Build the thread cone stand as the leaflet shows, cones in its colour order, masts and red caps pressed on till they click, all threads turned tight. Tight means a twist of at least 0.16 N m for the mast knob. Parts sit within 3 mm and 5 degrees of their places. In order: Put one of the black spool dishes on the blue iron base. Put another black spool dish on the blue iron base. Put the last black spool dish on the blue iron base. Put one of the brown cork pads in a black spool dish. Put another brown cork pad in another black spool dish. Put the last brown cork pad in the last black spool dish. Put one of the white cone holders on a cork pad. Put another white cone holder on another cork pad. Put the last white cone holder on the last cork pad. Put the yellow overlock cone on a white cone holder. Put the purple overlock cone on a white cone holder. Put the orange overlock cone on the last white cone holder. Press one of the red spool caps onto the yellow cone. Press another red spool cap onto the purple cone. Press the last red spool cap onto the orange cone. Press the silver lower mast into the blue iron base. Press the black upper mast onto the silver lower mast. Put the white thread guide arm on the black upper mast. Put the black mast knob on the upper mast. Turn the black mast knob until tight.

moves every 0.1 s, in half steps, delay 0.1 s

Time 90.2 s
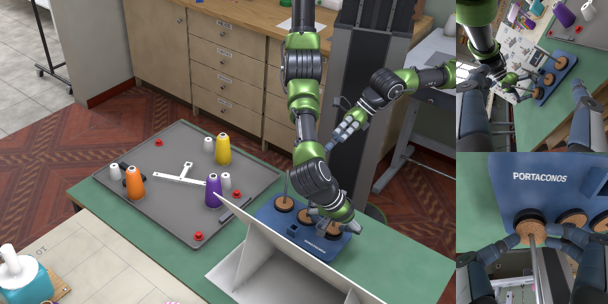C540 R568735457512593535414492550034t500475629i512526630m488526631e548656529 L569701501433529432486586549126t500575645i512426647m488426647e688668564

R500508502
hold
hold
hold
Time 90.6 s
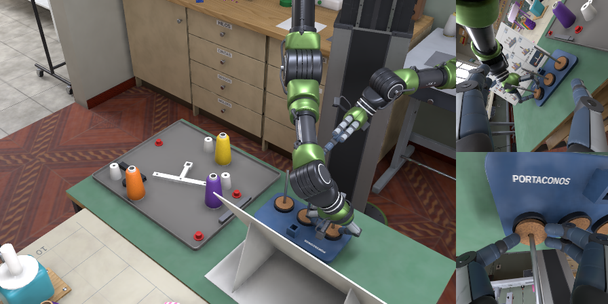C540 R568736457512593535414492550034t500474629i512526630m488526631e548656528 L569701501433528432486586549126t500575645i512426647m488426647e688668564

R500502502500498500500t500502499i500497499m500497499
R500500502500496500500t500501500i500499500m500499500
Rt500498500i500502500m500502500
R500496502t500497500i500503500m500503500
R500484502t500495500i500505500m500505500
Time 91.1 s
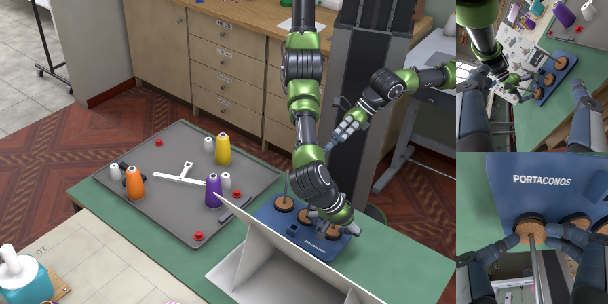C540 R568736457511593536413492549036t500474629i512527630m488526631e548655528 L569701501433529432486586549126t500575645i512426647m488426647e688668564

R500468504500504500500t500492503i500507503m500507502
R500440504
R500416504m500504502
R498394502
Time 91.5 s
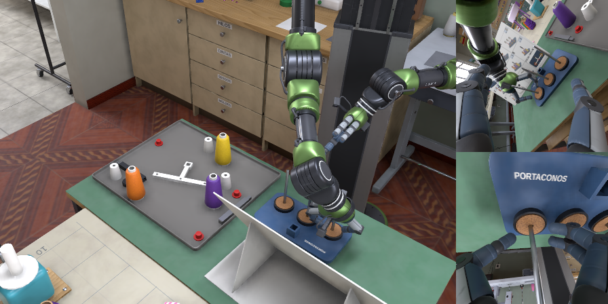C540 R568730457512593535414492550050t500466632i512533633m488533633e548658531 L569701501433528432486586549126t500575645i512426647m488426647e688668564

R498388502
R500386502
R500390502
R500408504
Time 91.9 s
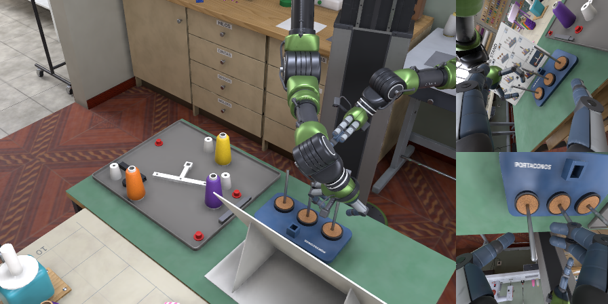C540 R568710457512593535414492550052t500465632i512534633m488534633e548659533 L569701501433528432486586549126t500575645i512426647m488426647e688668564

R500432504
R500460502
hold
hold
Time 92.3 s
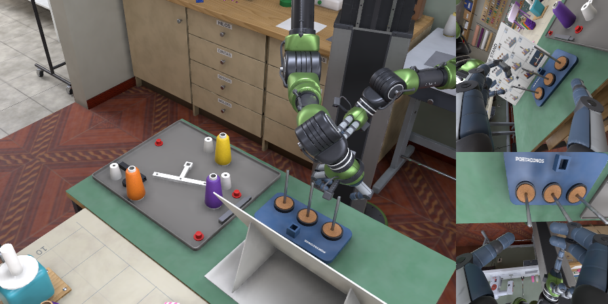C540 R568701457512593535414492550052t500465632i512534633m488534633e548659532 L569701501433528432486586549126t500575645i512426647m488426647e688668564

hold
hold
hold
R498498504
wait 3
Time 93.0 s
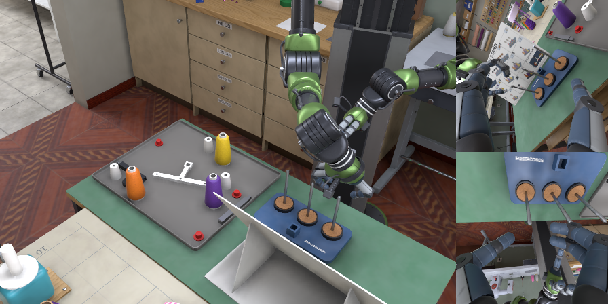C540 R568701457512593536414492550052t500465632i512534633m488534633e548659532 L569701501433528432486586549126t500575645i512426647m488426647e688668564

hold
Rt500494505i500505505m500505505
Rt500481512i500518512m500518512
Rt500469513i500526513m500526513
Rt500468508i500529508m500529508
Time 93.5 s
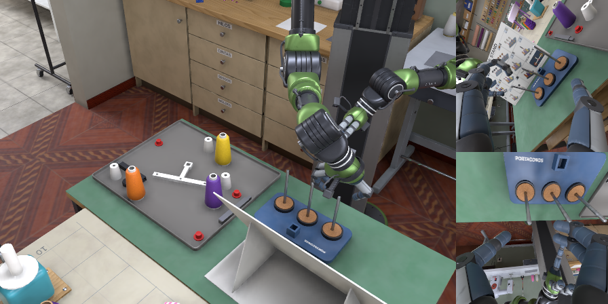C540 R568701457512593536414492550086t500447643i512551644m488551644e548659532 L569701501433529432486586549126t500575645i512426647m488426647e688668564

Rt500480503i500519503m500519503
Rt500489499i500511500m500512500
Ri500507500m500507500
Rt500498500
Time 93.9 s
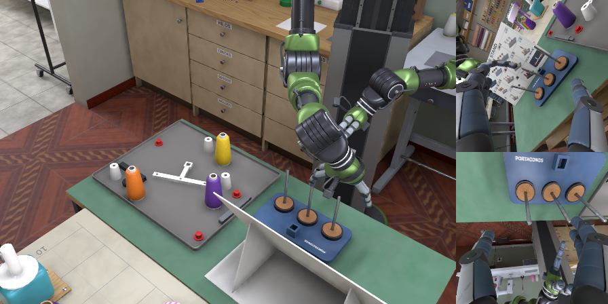C540 R568701457512593536414492550126t500425645i512573647m488574647e548659532 L569701501433529432486586549126t500575645i512426647m488426647e688668564

R498496504t500504500i500495500m500496500
R498484504t500513500i500488500m500488500
R495470507500502500500t500512500
R476462519498510504500t500511499i500490499m500490499
R449468534495520507500t500511500i500489500m500490500
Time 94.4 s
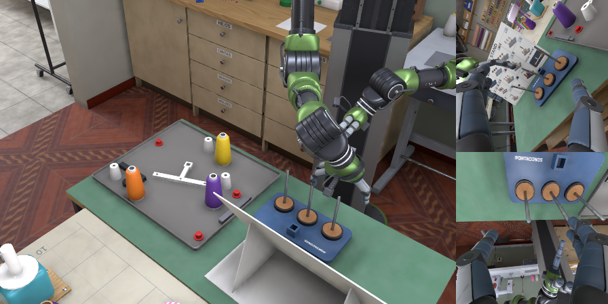C540 R567698458512593535415491551106t500438646i512561647m488561647e548659533 L569701501433528432486586549126t500575645i512426647m488426647e688668564

R414494558491534511500t500512500i500489500m500489500
R386520575489544513500t500512500i500488500m500489500
R369540589488552515500t500512500i500488500m500489500
R362548594488556517500t500512500i500488500m500489500
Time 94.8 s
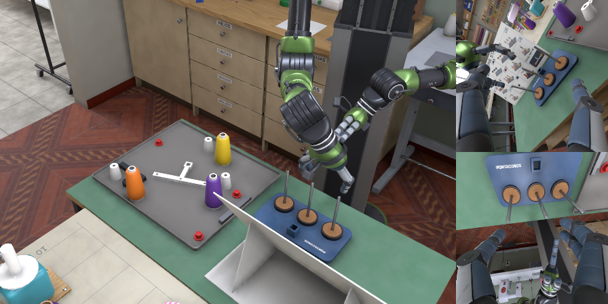C540 R554698466512595528426490566082t500451646i512549647m488550647e543667548 L569701501432528432486586549126t500575645i512426647m488426647e688668564

R362552594488558517500t500512500i500488500m500489500
R361552592488558519500t500512500i500488500m500489500
R361552592488558519500t500511500i500488500m500488500
R361552592488558519500t500505500i500495500m500489500
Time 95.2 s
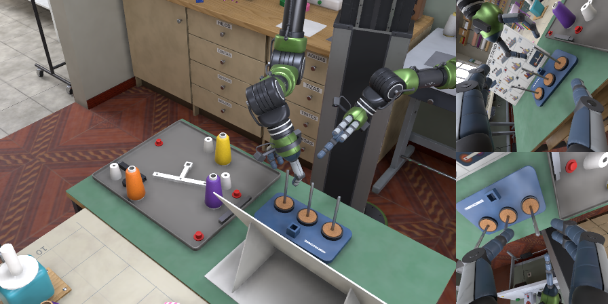C540 R531706481511598518453490587054t500465646i512535647m488537647e543674568 L569701501432529432486586549126t500575645i512426647m488426647e688668564

R361552592486558520500t500504500i500495500m500494500
R363554592488556519500i500498500m500499500
R375560584488550519500t500506499i500495499m500498499
R391564573492542517500t500501500i500499500
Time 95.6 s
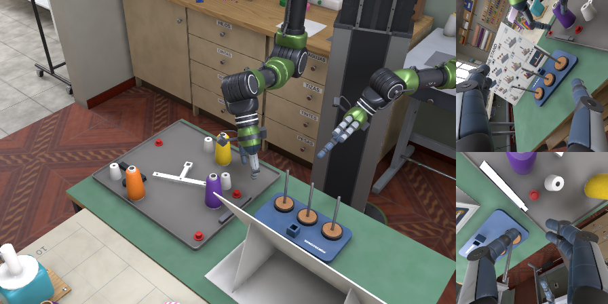C540 R506716498505600507488494599041t500471646i512529647m488530647e547676583 L569701501432529432486586549126t500575645i512426647m488426647e688668564

R425562551493530513500m500498500
R457552529
R483536512
hold
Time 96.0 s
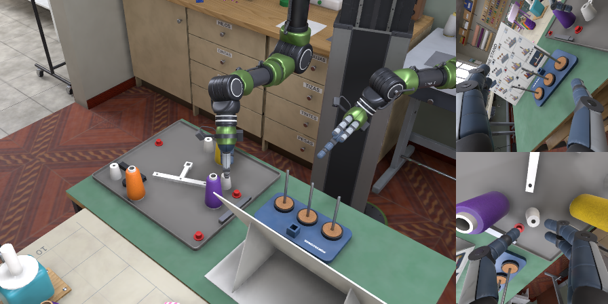C540 R496725504500600504501496600040t500471646i512528647m488528647e550676587 L569701501433529432486586549126t500575645i512426647m488426647e688668564

hold
hold
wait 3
R502498500
hold
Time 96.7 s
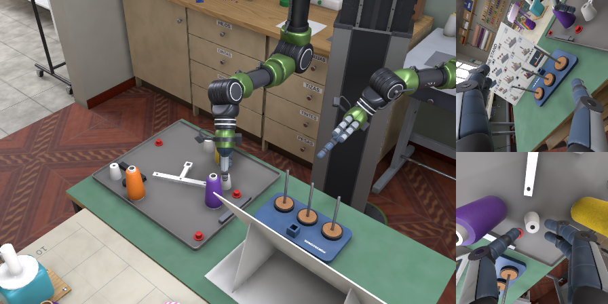C540 R496726504500600504501496600040t500471646i512528647m488528647e550676587 L569701501433529432486586549126t500575645i512426647m488426647e688668564

hold
hold
R500504502
R500512504500502500500
R501524506
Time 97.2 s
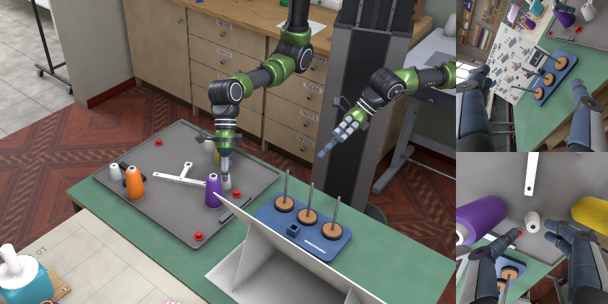C540 R496727504500600504501496600040t500471646i512528647m488528647e550676587 L569701501433529432486586549126t500575645i512426647m488426647e688668564

R501532506
R501530506
R500524504
hold
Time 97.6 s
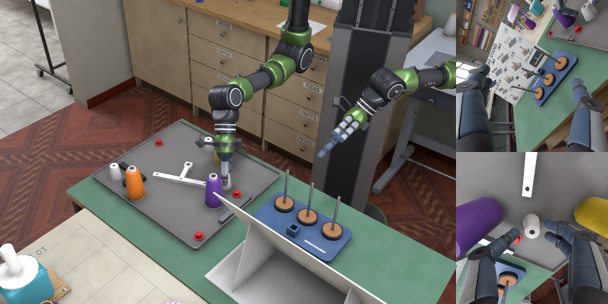C540 R496732505500600504502496600040t500471646i512528647m488528647e550676588 L569701501433529432486586549126t500575645i512426647m488426647e688668564

hold
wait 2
R500500502500498500500t500509500i500491500m500491500
R500498502500496500500t500512500i500488500m500487500
Rt500513500i500487500m500487500
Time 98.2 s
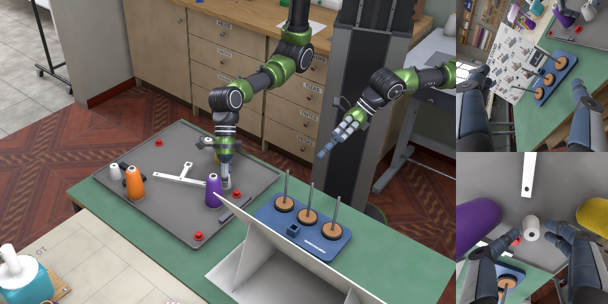C540 R496733505500600504501496600032t500475646i512525647m488524647e550676588 L569701501433529432486586549126t500575645i512426647m488426647e688668564

R500498500498496500500t500503499i500497499m500497499
Rt500507497i500495498m500495498
Rt500512495i500492497m500491496
R502500502500500500500t500514495i500490497m500489496
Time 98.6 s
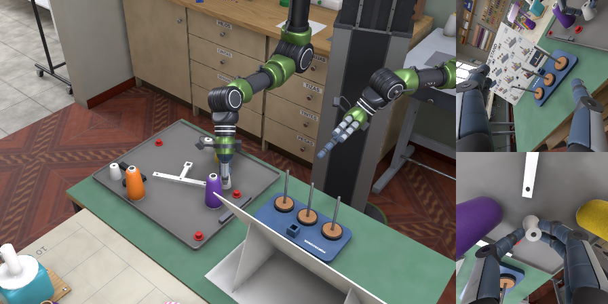C540 R496733505500600503499497600018t500482645i512517646m488518647e550676588 L569701501433529432486586549126t500575645i512426647m488426647e688668564

R502498502t500513495m500489496
R504488502t500513495i500489496m500488496
R508472497500496500500
R525448489500488500500
